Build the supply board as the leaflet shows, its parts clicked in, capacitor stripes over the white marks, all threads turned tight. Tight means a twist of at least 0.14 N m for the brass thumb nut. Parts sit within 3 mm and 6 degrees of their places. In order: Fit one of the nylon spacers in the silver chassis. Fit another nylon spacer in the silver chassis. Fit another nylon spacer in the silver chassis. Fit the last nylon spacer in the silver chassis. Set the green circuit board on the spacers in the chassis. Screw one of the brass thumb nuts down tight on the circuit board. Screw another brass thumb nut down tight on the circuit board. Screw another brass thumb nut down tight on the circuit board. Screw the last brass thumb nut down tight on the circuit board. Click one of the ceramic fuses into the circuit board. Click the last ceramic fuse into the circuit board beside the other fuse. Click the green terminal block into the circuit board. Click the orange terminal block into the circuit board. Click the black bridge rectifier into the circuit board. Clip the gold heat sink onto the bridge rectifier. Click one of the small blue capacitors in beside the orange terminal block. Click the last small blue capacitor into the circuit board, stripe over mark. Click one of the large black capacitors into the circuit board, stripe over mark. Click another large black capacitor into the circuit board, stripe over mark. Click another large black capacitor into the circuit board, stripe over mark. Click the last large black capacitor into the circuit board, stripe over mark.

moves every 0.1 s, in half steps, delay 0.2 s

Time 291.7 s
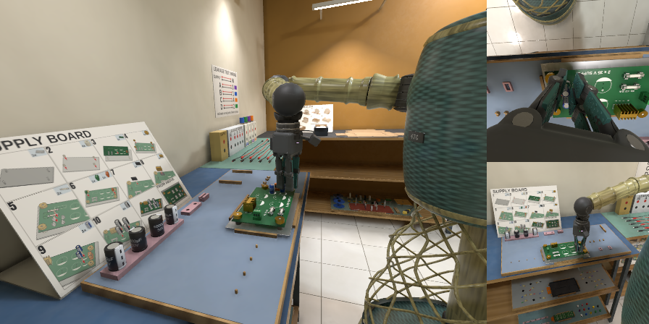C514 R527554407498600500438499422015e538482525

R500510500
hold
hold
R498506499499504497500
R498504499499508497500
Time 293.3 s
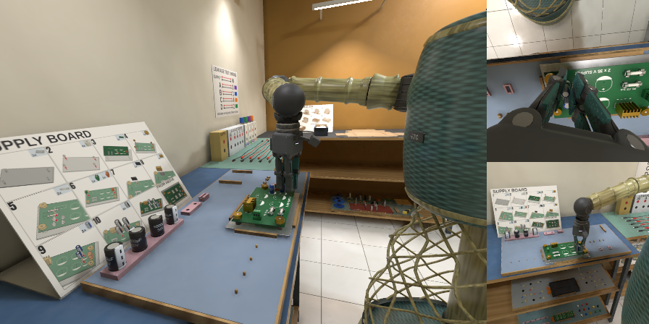C514 R526555407498600500435499424015e538482525

hold
hold
R501504498
R501498498e500510504
R501494498e500506500
R500494500
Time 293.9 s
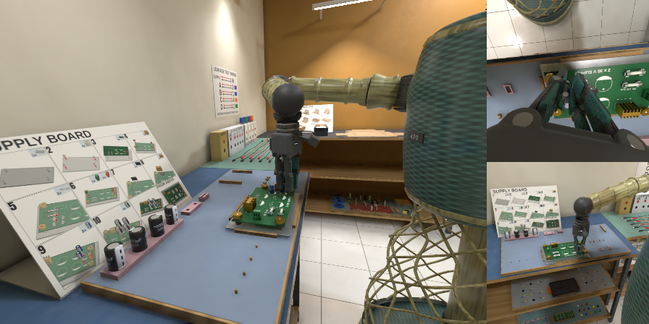C514 R526555407499600500435499424015e538482525

hold
R498498499
R498502499
R500506500
R500508500
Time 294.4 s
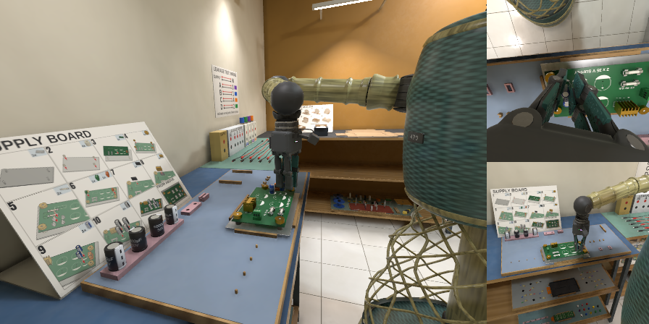C514 R526554407499600500435499424015e538482526

R500508500
R500508500
R501510498
R500512500
R500514500
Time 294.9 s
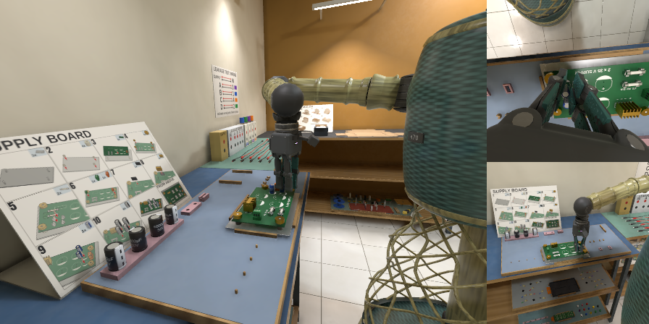C514 R526555407499600500435499424015e538483525

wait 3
R500512500
hold
hold
R500504500
R500498500
R500494500
R501492498e500502504
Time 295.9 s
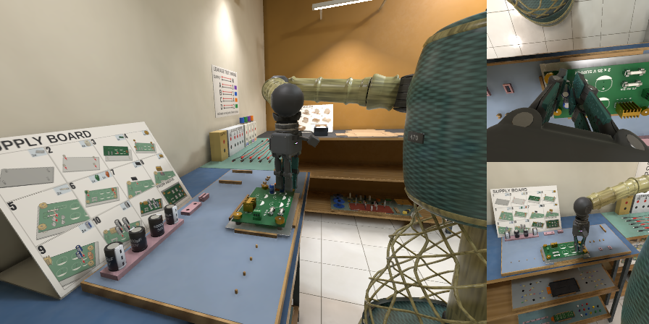C514 R526555407499600500435499424015e539482526

R504494497
R504500497
R503504499
R503504499
R500506500
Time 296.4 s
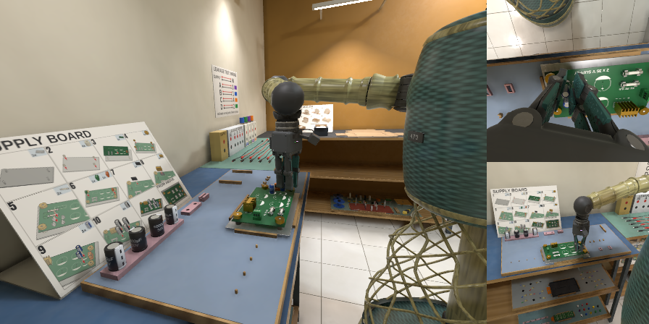C514 R527554406499600500435499424015e538482526

R500508500
R500510500
R500512500
R498514499
R500516500
